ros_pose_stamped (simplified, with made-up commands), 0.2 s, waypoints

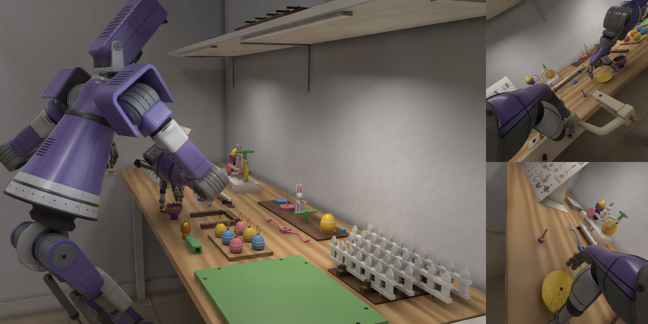R 346 46 33, 0 0 -100, 94 33 0, 96, tips 15 -12 123, 24 105 124, 7 105 125, -10 40 66. L 278 359 150, 7 -15 -99, -78 61 -15, 2, tips 16 -39 124, 21 -58 127, 4 -54 125, -12 -52 121. Base. Camera -693 -1308 476, 72 68 -17, 69 -73 0
right_pose: {position: {x: 0.3456, y: 0.0455, z: 0.0332}, orientation: {x: -0.580, y: -0.815, z: 0.001, w: 0.001}}
right_gripper: {position: 0.0960}
right_thumb: {thumb_x: 0.0147, thumb_y: -0.0115, thumb_z: 0.1229}
right_index: {index_x: 0.0240, index_y: 0.1045, index_z: 0.1242}
right_middle: {middle_x: 0.0067, middle_y: 0.1048, middle_z: 0.1249}
right_ring: {ring_x: -0.0101, ring_y: 0.0400, ring_z: 0.0658}
left_pose: {position: {x: 0.2781, y: 0.3587, z: 0.1496}, orientation: {x: -0.433, y: 0.898, z: -0.083, w: 0.000}}
left_gripper: {position: 0.0017}
left_thumb: {thumb_x: 0.0165, thumb_y: -0.0393, thumb_z: 0.1237}
left_index: {index_x: 0.0209, index_y: -0.0576, index_z: 0.1271}
left_middle: {middle_x: 0.0037, middle_y: -0.0544, middle_z: 0.1252}
left_ring: {ring_x: -0.0123, ring_y: -0.0517, ring_z: 0.1212}
base: {forward: 0.0000, left: 0.0000, turn_left: 0.000}

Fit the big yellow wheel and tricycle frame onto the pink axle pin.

right_pose: {position: {x: 0.3450, y: 0.0453, z: 0.0155}, orientation: {x: -0.580, y: -0.815, z: 0.000, w: 0.001}}
right_thumb: {thumb_x: 0.0148, thumb_y: -0.0114, thumb_z: 0.1230}
right_middle: {middle_x: 0.0067, middle_y: 0.1050, middle_z: 0.1249}
right_ring: {ring_x: -0.0101, ring_y: 0.0400, ring_z: 0.0654}
left_pose: {position: {x: 0.2783, y: 0.3587, z: 0.1493}, orientation: {x: -0.433, y: 0.898, z: -0.083, w: 0.000}}
left_gripper: {position: 0.0000}
left_thumb: {thumb_x: 0.0153, thumb_y: -0.0644, thumb_z: 0.1120}
left_index: {index_x: 0.0202, index_y: -0.0438, index_z: 0.1224}
left_middle: {middle_x: 0.0049, middle_y: -0.0477, middle_z: 0.1214}
left_ring: {ring_x: -0.0120, ring_y: -0.0488, ring_z: 0.1204}
base: {forward: 0.0001, left: 0.0002, turn_left: 0.000}
